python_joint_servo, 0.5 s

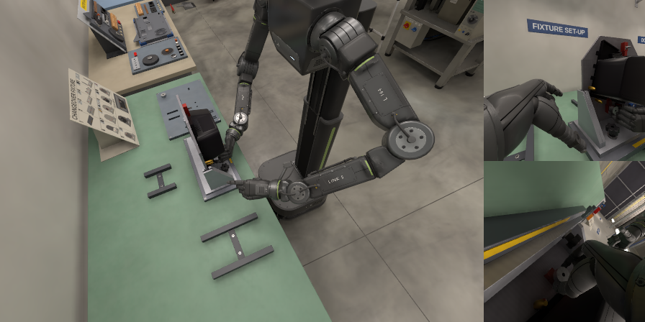R joints 20 10 -68 80 -74 -22 3, 502 111 957, 100 5 -2, -5 98 -18, 15, tips 11 19 104, 12 57 105, 6 38 52, -8 36 47, -18 35 43. L joints -20 68 -11 101 0 24 95, 443 312 1033, 30 -73 -62, -89 2 -45, 61, tips 13 11 103, 13 -89 104, 6 -37 63, -8 -34 55, -18 -33 50. Torso joints 893. Base. Camera 522 691 1701, -13 -56 -82, -92 38 -11
right.servo_j([0.357, 0.168, -1.180, 1.388, -1.295, -0.390, 0.051])
right.gripper.move(0.015)
right.move_thumb(0.011, 0.019, 0.104)
right.move_index(0.012, 0.057, 0.105)
right.move_middle(0.006, 0.038, 0.052)
right.move_ring(-0.008, 0.036, 0.047)
right.move_little(-0.018, 0.035, 0.043)
left.servo_j([-0.356, 1.191, -0.195, 1.758, 0.002, 0.423, 1.655])
left.gripper.move(0.061)
left.move_thumb(0.013, 0.011, 0.103)
left.move_index(0.013, -0.089, 0.104)
left.move_middle(0.006, -0.037, 0.063)
left.move_ring(-0.008, -0.034, 0.055)
left.move_little(-0.018, -0.033, 0.050)
torso.move(0.893)
base.move(0.000, 0.000, 0.000)

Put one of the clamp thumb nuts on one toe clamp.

right.servo_j([0.290, 0.212, -1.224, 1.504, -1.269, -0.463, -0.021])
right.gripper.move(0.026)
right.move_thumb(0.011, 0.010, 0.104)
right.move_index(0.012, 0.067, 0.105)
right.move_middle(0.006, 0.037, 0.055)
right.move_ring(-0.008, 0.035, 0.049)
right.move_little(-0.018, 0.034, 0.045)
left.servo_j([-0.365, 1.192, -0.187, 1.763, 0.004, 0.422, 1.652])
left.move_thumb(0.013, 0.010, 0.103)
left.move_index(0.014, -0.089, 0.104)
left.move_ring(-0.009, -0.034, 0.055)
